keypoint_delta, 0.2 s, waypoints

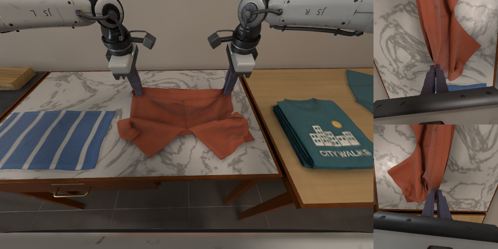R 150 341 432, 0 99 17, -2 -17 99, 8. L -175 341 424, 0 99 17, 2 17 -99, 4. Base. Head 0 52. Camera 684, 0 79 62, 100 0 0

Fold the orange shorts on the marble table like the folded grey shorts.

R500463502500498516500498506 L500463502500498516500498506 B500500500 E500499
